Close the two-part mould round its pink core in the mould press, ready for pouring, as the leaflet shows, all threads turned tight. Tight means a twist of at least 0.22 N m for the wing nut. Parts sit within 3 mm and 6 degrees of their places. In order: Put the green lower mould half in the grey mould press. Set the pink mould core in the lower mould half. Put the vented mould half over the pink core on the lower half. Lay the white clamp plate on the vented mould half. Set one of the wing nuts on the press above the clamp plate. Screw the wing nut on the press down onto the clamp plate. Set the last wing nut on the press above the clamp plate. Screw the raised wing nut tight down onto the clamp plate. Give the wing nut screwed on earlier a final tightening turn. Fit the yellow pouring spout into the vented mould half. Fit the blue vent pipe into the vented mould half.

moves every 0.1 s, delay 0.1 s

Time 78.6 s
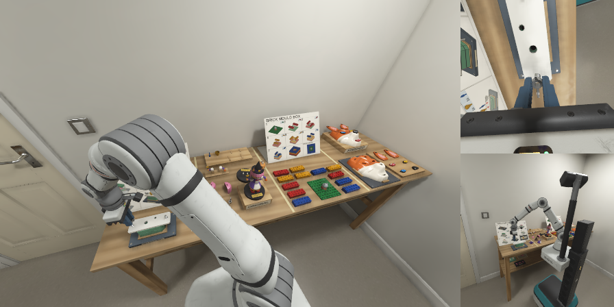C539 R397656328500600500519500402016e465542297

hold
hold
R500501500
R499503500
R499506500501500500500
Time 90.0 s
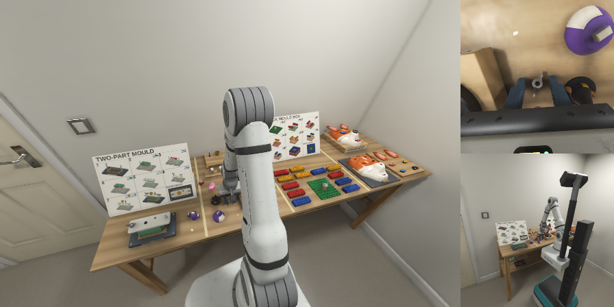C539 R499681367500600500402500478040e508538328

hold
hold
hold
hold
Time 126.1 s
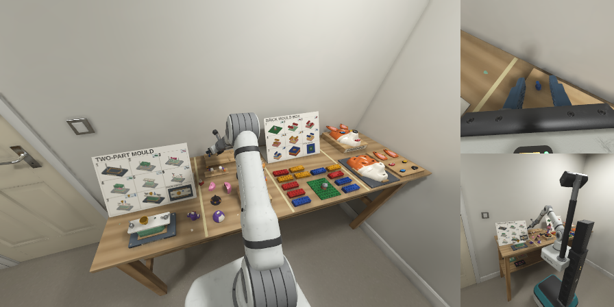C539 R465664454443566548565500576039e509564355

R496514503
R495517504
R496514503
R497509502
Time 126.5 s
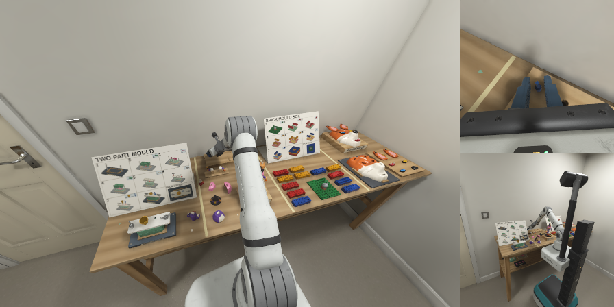C539 R463669455443566549564500576022e508568357

hold
R500501501
hold
hold
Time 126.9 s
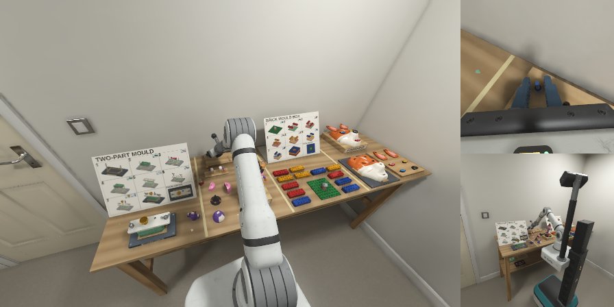C539 R462671456443566549565500576022e507570358

R500499499500500500478
hold
hold
R501500500
hold
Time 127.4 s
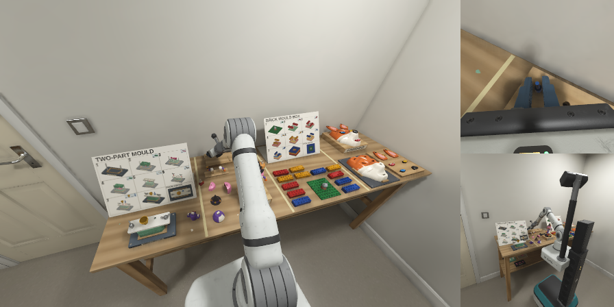C539 R462671456443566549565500576011e507570358

hold
hold
R500498500
R500494500
R500485500
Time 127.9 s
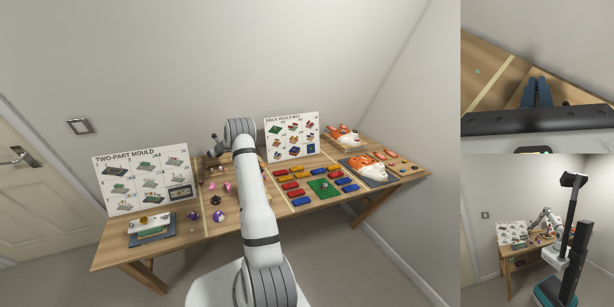C539 R462671456443566549565500576004e507570358

R499476496500499500500
R498469479500497500500
R496466459500495500500
R497464447500495500500
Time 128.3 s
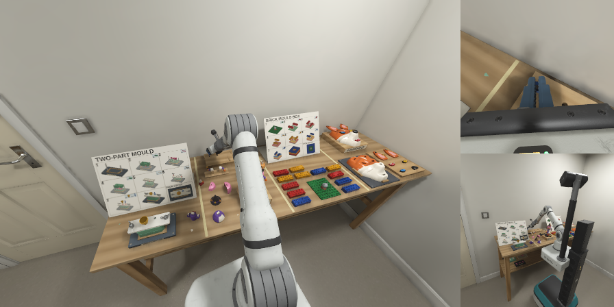C539 R462662453442566548563500577004e508563353

R498464444499496499500
R499467443499497500500
R499469442499497500500
R499474440500496500500
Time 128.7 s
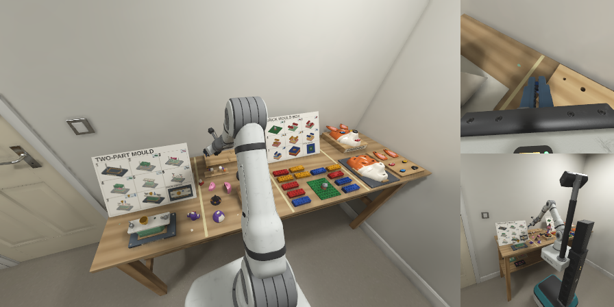C539 R461648431440566545559499581004e509545337

R497479438500494500500
R492486435499491500500
R487492434499487500500
R481499434499481500500
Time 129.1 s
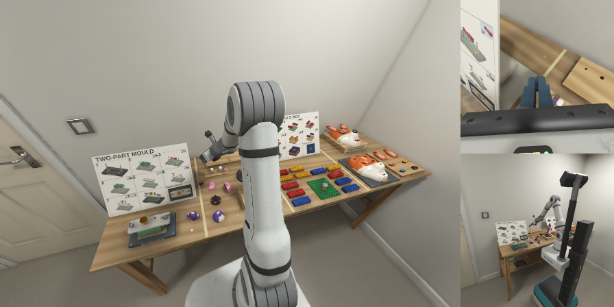C539 R459638406436566540553499585004e511532319

R476505436500477500500
R470509438500473500500
R466512440499470500500
R463514443499470500500
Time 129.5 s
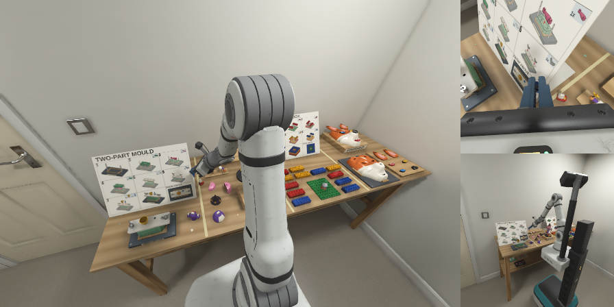C539 R450639379428566520525499597004e510529310

R462515446499472500500
R460516448500475500500
R459515449500479501500
R459515452499484501500
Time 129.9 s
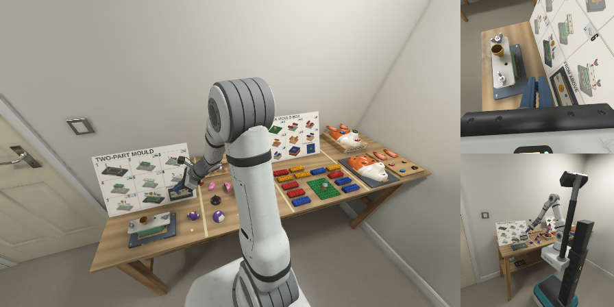C539 R434645357426567490486500599004e502531312

R461513457499488500500
R467511466500493500500
R476508476500496500500
R486505486
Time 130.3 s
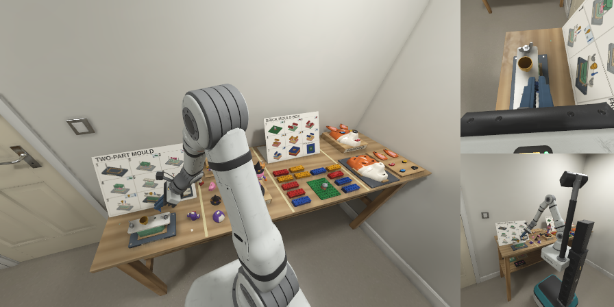C539 R419651339429567477469500595004e492534312

R493502493
R497500497
hold
hold
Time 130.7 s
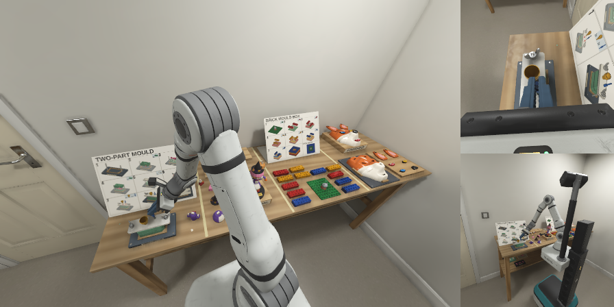C539 R415652335429566476468500595004e488534311

hold
R500501500
R501503500500500501500
R501507500
R501510500
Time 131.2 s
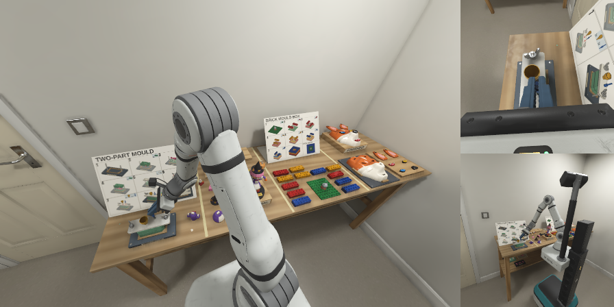C539 R415653335429566476468500595004e488535312

R500511500
R500511500
R500508500501500500500
R500505500
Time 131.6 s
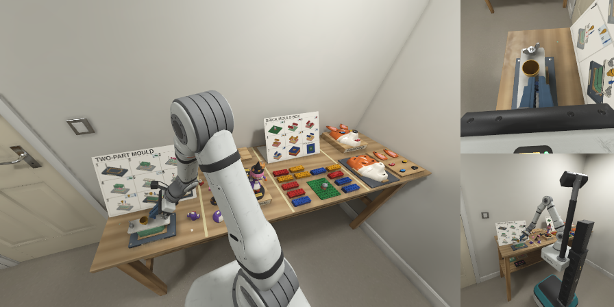C539 R415657335429566476468500595004e486537314

hold
R500501500
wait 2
R500500500500500500540
R500500500500500500540
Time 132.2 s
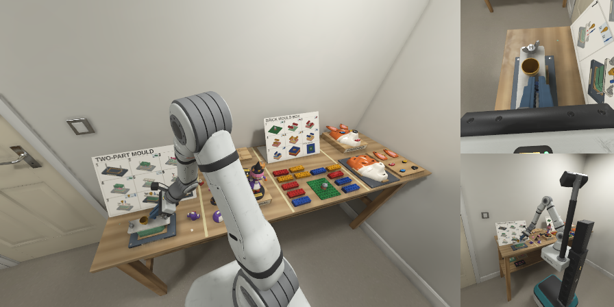C539 R415658335429566476468499595004e485538315

R500500500500500500540
R500500500500500500540
hold
hold
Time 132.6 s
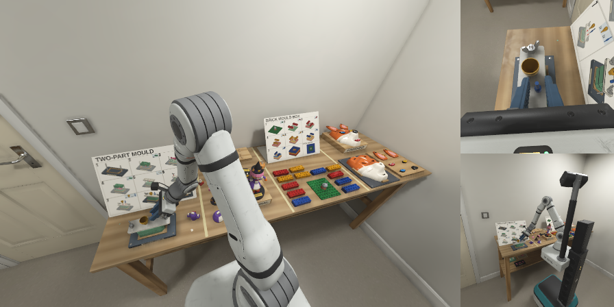C539 R415659335429566476468499595028e485538315

hold
hold
R500499500
R501497500
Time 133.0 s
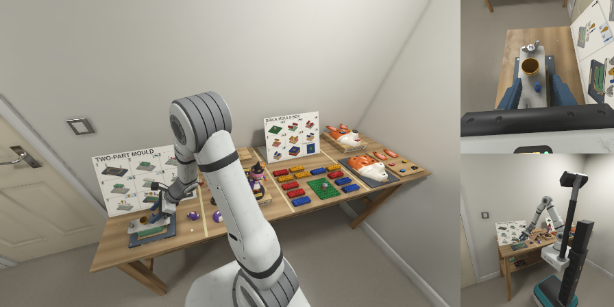C539 R415659335429566476468499595050e485538315

R501493500
R503486500
R504477500
R508468497
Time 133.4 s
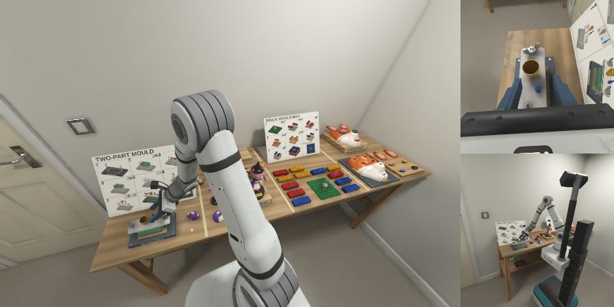C539 R415656335429566476468499595050e487536313

R512463492
R517466487
R519472485
R516481488
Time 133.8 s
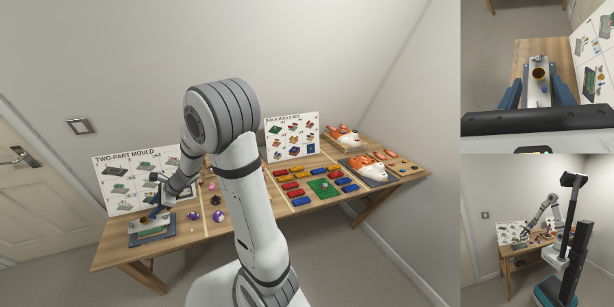C539 R420642333429566476468499595050e497528303

R510489492
R504496497
R501499499
hold
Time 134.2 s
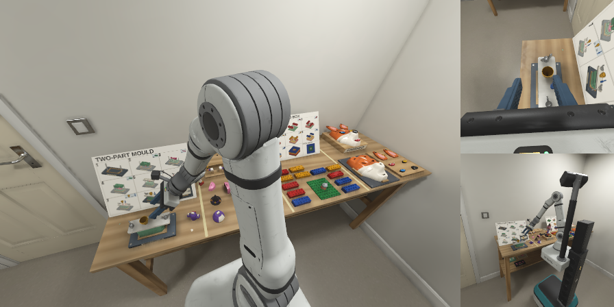C539 R425636329429566476468499595050e503525296

hold
hold
hold
hold
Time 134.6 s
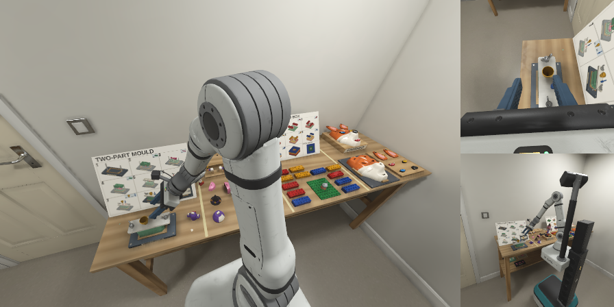C539 R425636329429566476468499595050e503525296

hold
hold
hold
hold
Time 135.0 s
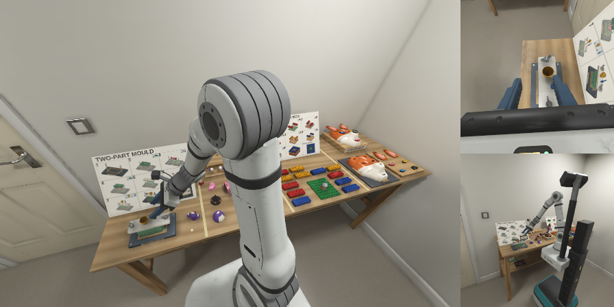C539 R425636329429566476468499595050e503525296

done
